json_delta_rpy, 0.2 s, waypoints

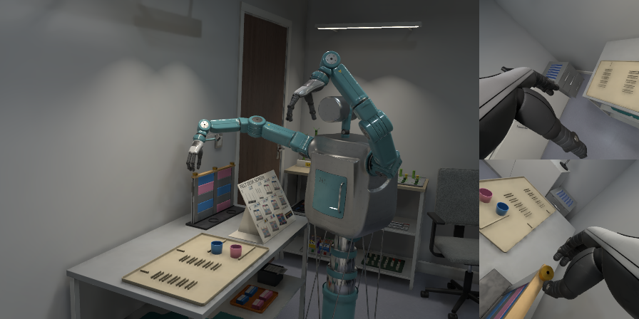R 541 -528 304, 0 0 -100, 84 55 0, 40, tips 15 19 124, 21 75 125, 4 75 125. L 478 184 624, 0 0 -100, -100 0 0, 96, tips 15 12 123, 21 -106 124, 4 -106 125. Base. Camera 1494 1355 750, -53 -83 -18, -84 54 4

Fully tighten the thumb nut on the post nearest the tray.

{"right": {"position": {"x": -0.2, "y": 0.7, "z": -19.8}, "rotation": {"roll": -0.3, "pitch": -0.1, "yaw": 11.8}, "grip": 0.30, "thumb": {"thumb_x": 0.8, "thumb_y": 2.1, "thumb_z": 0.2}, "index": {"index_x": 0.0, "index_y": -2.4, "index_z": 0.7}, "middle": {"middle_x": 0.0, "middle_y": -2.5, "middle_z": 0.7}}, "left": {"position": {"x": 0.7, "y": -0.2, "z": -0.3}, "rotation": {"roll": 0.0, "pitch": -0.2, "yaw": 0.0}}}
